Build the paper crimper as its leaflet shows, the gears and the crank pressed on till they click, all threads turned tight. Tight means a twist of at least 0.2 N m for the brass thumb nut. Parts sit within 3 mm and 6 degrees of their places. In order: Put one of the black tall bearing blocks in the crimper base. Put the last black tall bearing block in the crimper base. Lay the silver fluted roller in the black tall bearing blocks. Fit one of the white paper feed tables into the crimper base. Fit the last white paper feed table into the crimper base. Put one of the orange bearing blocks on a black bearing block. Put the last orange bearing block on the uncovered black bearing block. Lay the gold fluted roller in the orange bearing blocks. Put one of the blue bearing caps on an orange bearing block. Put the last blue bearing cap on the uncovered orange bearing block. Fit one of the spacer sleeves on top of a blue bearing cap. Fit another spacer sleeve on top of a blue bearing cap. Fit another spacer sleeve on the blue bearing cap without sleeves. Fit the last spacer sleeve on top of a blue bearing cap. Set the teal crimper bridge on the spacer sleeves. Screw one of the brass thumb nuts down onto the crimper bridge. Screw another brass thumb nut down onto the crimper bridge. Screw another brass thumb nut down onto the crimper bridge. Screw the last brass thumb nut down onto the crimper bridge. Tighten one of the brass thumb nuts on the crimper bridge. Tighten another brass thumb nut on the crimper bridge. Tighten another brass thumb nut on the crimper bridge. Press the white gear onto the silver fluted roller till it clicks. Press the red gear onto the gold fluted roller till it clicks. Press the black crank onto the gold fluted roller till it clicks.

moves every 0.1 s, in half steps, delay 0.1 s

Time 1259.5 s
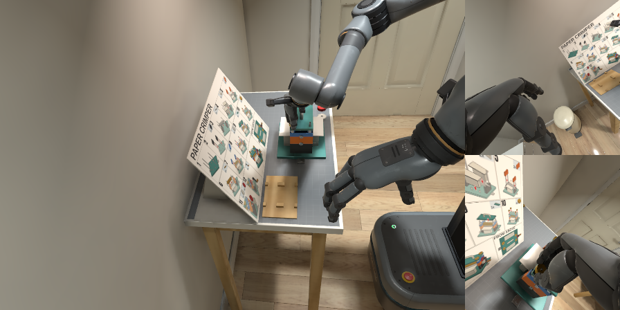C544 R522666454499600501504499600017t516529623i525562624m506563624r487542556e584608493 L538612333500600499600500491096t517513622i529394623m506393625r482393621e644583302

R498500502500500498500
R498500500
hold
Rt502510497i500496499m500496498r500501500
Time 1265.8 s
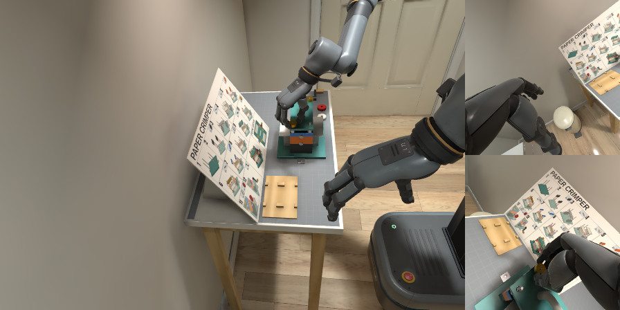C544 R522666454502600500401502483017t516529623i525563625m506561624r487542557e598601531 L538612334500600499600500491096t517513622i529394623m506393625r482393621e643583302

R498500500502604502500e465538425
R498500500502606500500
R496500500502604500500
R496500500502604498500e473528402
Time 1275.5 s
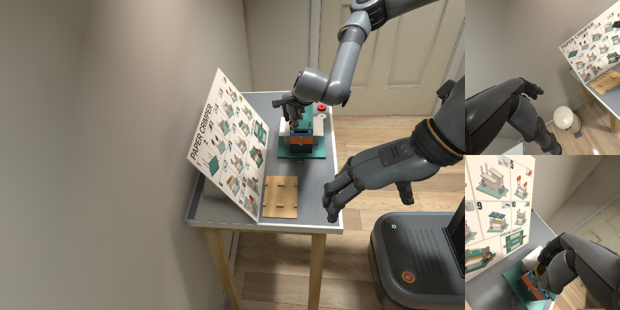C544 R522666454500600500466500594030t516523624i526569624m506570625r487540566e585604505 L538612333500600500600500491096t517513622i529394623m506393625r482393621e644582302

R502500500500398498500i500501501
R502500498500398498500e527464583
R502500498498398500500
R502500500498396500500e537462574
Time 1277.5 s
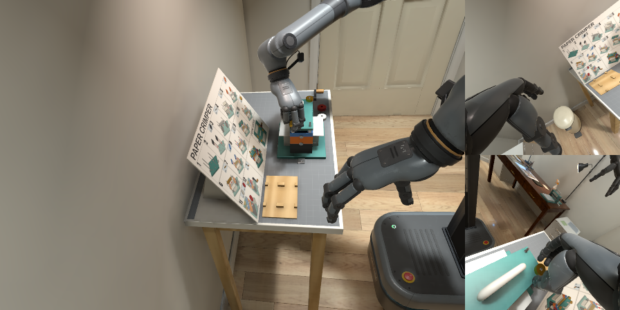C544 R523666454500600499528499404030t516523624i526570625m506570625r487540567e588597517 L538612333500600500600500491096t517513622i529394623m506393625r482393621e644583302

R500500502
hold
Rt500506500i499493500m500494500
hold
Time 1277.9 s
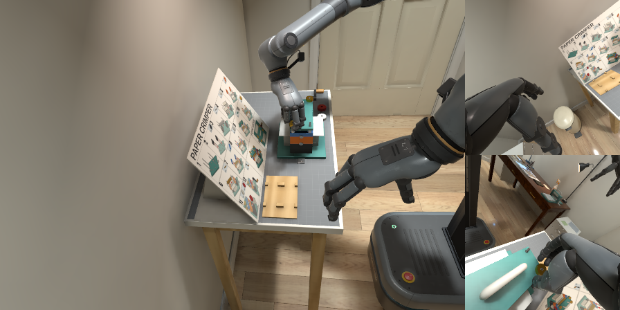C544 R523666454500600500528500404030t516523624i526570625m506570625r487540567e588597517 L538612334500600499600500491096t517513622i529394623m506393625r482393621e643583302

Rt500506500i499492500m500494500
Rt500505500i499492499m500494500
Rt501500500i500497499m500497500
Rt501505498i500495498m500497498
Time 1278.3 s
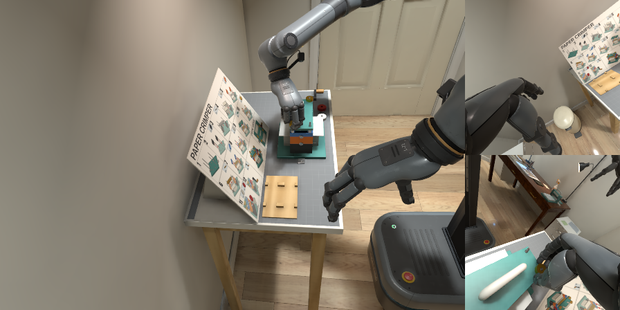C544 R523666454500600500528500404019t516528624i525563626m506565625r487540567e588597517 L538612333500600499600500491096t517513622i529394623m506393625r482393621e643583302

Rt501511497i499494498m500496498r500500497
Rt501515495i499492497m500495497
R498500500502522500500t501514496r500500497
R496500498504564500500i499491498m500494498r500500497
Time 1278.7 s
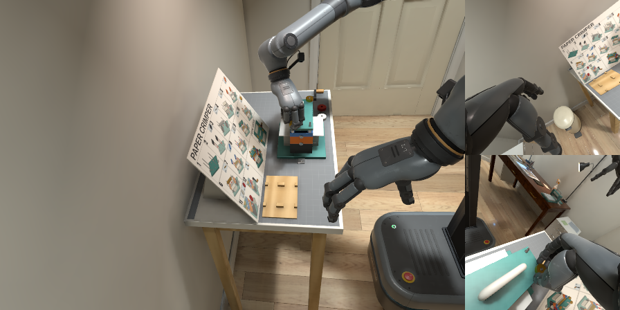C544 R523666454500600500528500404017t516529623i525563625m506563625r487541564e588597517 L538612333500600499600500491096t517513622i529394623m506393625r482393621e644583302

R498498498506588501500r500500497e531468565
R498498498508586501500i499491498
R496500498508580499500r500500497
R496500498506578499500
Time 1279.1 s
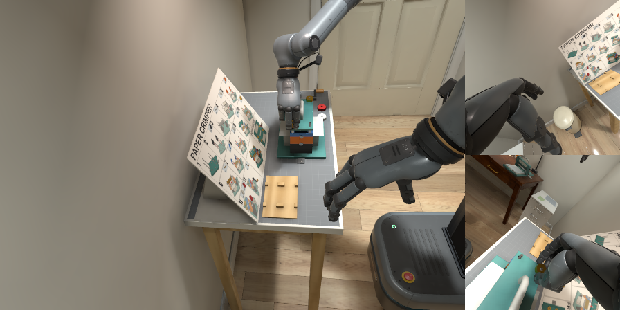C544 R523666454502600505475505403017t516529623i525562625m506563625r487541561e593592527 L539612334500600499600500491096t517513622i529394623m506393625r482393621e643583302

R496500500502578500500e516500520
R496500500498582502500r500501498
R496500502494586505500
R498500502495590509500
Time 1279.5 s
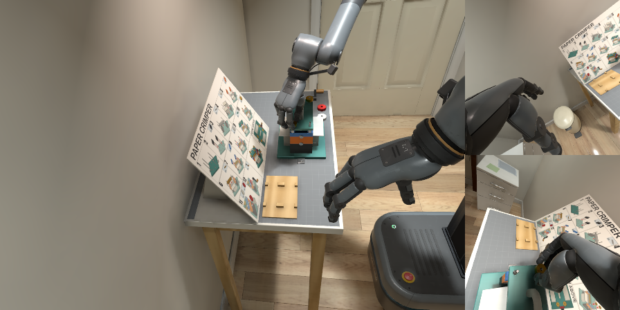C544 R522666454505600505426507433016t515529623i525561625m506562624r487541559e596591531 L538612333500600499600500491096t517513622i529394623m506393625r482393621e643583302

R498500500497596510500t504514496r500501499
R498500500499602508500
R496498500498604504500e476544446
R496498502500604502500
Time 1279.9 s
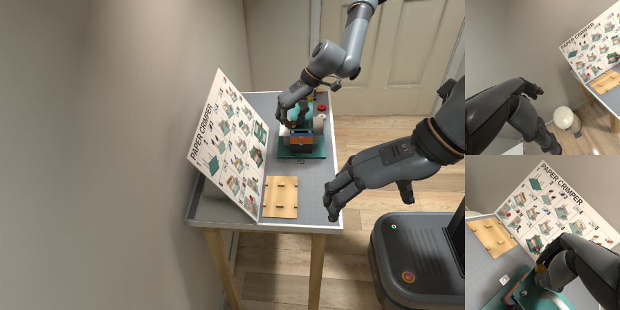C544 R522667454501600500400501497016t514529623i525561625m506563625r487542557e597603529 L538612333500600499600500491096t517513622i529394623m506393625r482393621e643583302

R496500502502604500500
R496500502502604500500e468532411
R498498502502604500500t507515497i500495498r500501499
R498498502502604500500
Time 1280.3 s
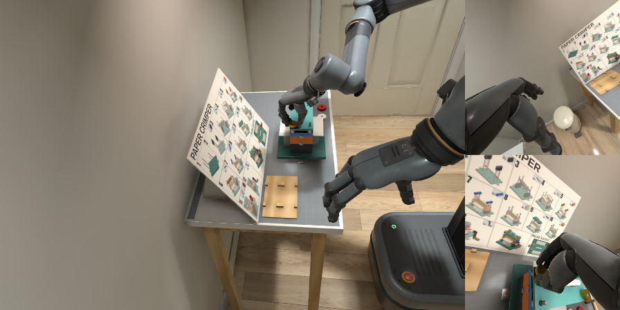C544 R522667453500600499433500574016t514528623i525559625m506563625r486542557e589613508 L538612333500600499600500491096t517513622i529394623m506393625r482393621e644583302

R502500504500604498500e477506406
R506500503500600498500t502513496m500491496e465460423
R506500503502566500500e471452455
hold
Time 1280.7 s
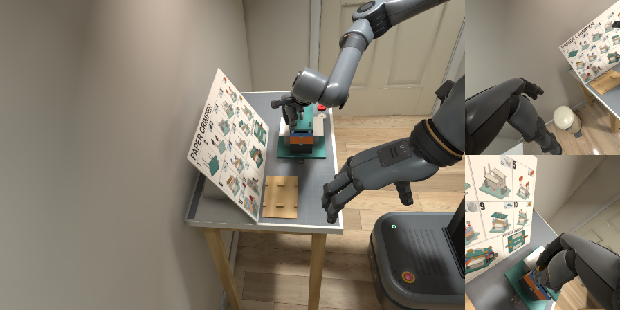C544 R521667454499600500500500600012t519532623i524557623m506565625r486543556e584608492 L538612333500600499600500491096t517513622i529394623m506393625r482393621e643583302

R508498501500504498500t500510497i500499500m500489496
hold
Rt500509498i500500501m500491497
Rt500504499i500500499m500497499
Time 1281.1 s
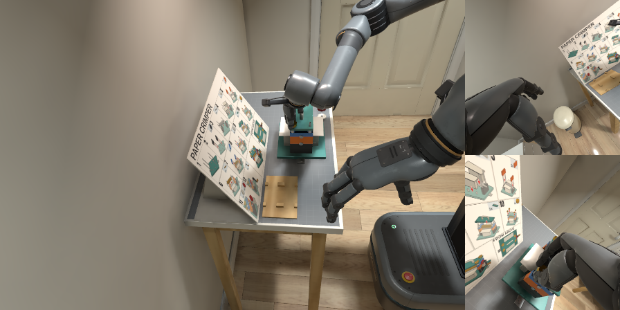C544 R521667454499600501505499600013t518531623i524556624m506565625r486543556e584608492 L538612333500600499600500491096t517513622i529394623m506393625r482393621e643583302

Rt500500499i500501500m500501500
Rt500499500m500502500
Rt500499500i500502500m500502500
Rt500498500i500503500m500502500
Rt500495500i501508500m500505500r500499501
Rt499491500i501514501m500505500r500499505
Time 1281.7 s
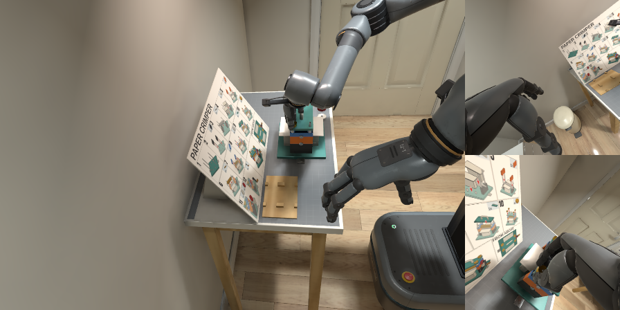C544 R521667454500600501505499600019t519528623i525560624m506568625r486543556e584608492 L538612333500600499600500491096t517513622i529394623m506393625r482393621e643583302

Rt498491500i501515500m500504499
R500500500t499496500i501509500r500499505
R500498500t499500500i500502500r500499505
R500476500r500499505e491472509
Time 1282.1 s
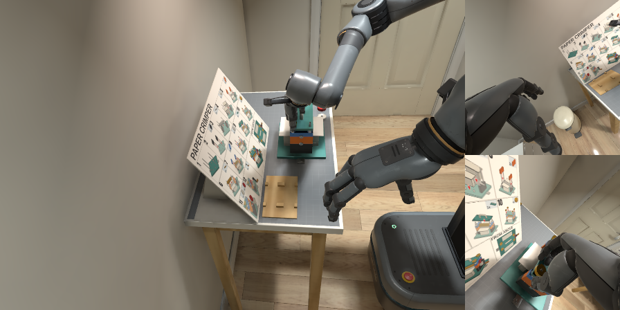C544 R522666454500600500504500600036t517520623i526574624m506572625r487542561e584608492 L538612334500600499600500491096t517513622i529394623m506393625r482393621e643583302

R500450500i500498501r500499504e483446514
R500442500e483438514
R502448502e487446511
R500468500e492466505
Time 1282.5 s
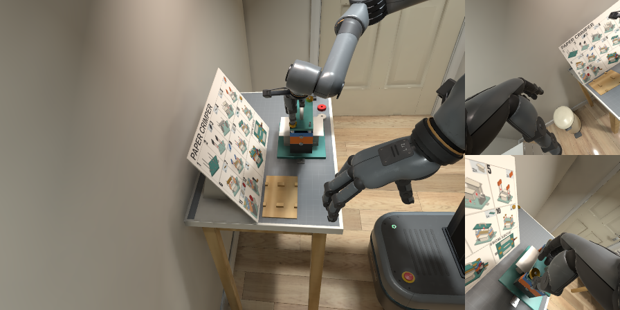C544 R522658454500600500504500600034t517521623i526572625m506572624r487541566e581599494 L538612333500600499600500491096t517513622i529394623m506393625r482393621e643583302

R500488500
hold
hold
hold
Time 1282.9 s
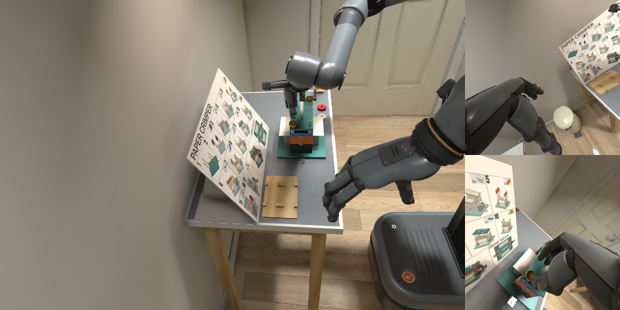C544 R522654454500600500504500600034t517521623i526572625m506572624r487540566e580595495 L538612333500600499600500491096t517513622i529394623m506393625r482393621e643583302

hold
hold
R502500500
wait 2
B501500500
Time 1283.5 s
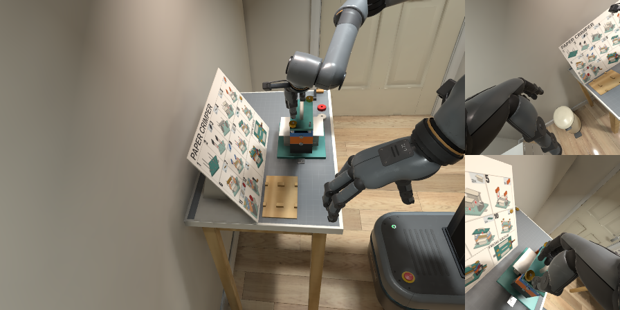C544 R522654454500600500504500600034t517521623i526572625m506572624r487540566e580595495 L538612333500600499600500491096t517513622i529394623m506393625r482393621e643583302

B508500508
B522500523
R494502499 L496502498 B538501540
R487506495 B548502551
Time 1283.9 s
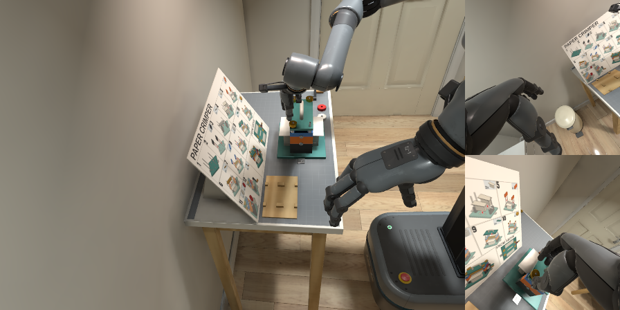C544 R517653449499600500500500600034t517521623i526572625m506572624r487540566e575595494 L538611329499600499600501495096t517513622i529394623m506393625r482393621e642583302

B551503553
B547502547
B536501535
B520501519
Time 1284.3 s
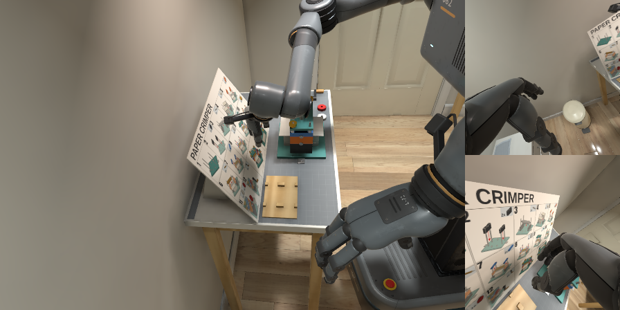C544 R492655425501600500485500599034t517521623i526572625m506572624r487540566e545595479 L530612310501600500599499510096t517513622i529394623m506393625r482393621e641583300

R511494507
L509494507
R507496505 L505496506
hold
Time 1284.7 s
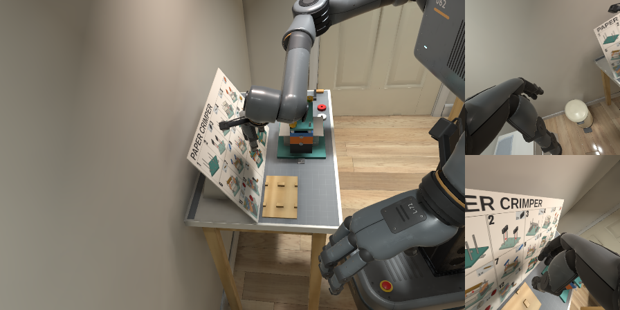C544 R491653423500600500483500599034t517521623i526572625m506572624r487540566e538595475 L532611309500600499599500512096t517513622i529394623m506393625r482393621e641583300

hold
hold
hold
hold
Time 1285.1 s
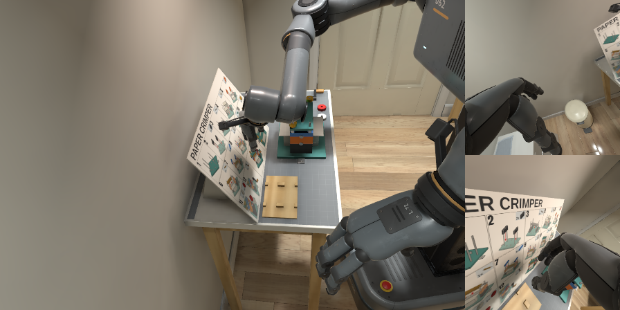C544 R490654423500600500483500599034t517521623i526572625m506572624r487540566e538595476 L531612308500600500599500512096t517513622i529394623m506393625r482393621e640583300

R504498534500498500500e496482535
R503502566500496500500e494460569
R505506594500494500500e496442587
R510508606500492500500e504446592
